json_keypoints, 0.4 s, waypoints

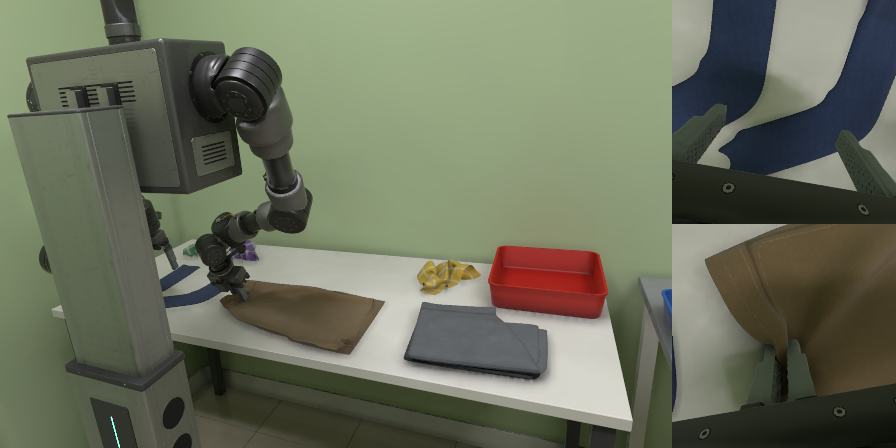R 366 64 20, 43 -5 -90, 0 -100 5, 8. L 340 347 114, 26 0 -97, 0 -100 0, 110. Base. Camera -682 -768 636, 86 41 -30, 40 -91 -8
{"right": {"points": [313.7, 70.2, 128.1, 366.0, 78.7, 19.5, 365.8, 50.3, 20.9]}, "left": {"points": [309.6, 347.1, 230.0, 340.2, 281.6, 114.2, 340.2, 411.6, 113.7]}, "base": [0.0, 0.0, 0.000]}

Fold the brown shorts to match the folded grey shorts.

{"right": {"points": [314.1, 65.7, 141.5, 365.1, 73.5, 32.5, 365.0, 49.1, 33.5]}, "left": {"points": [310.2, 347.6, 230.0, 340.7, 282.1, 114.2, 340.8, 412.1, 113.7]}, "base": [0.1, 0.0, 0.000]}
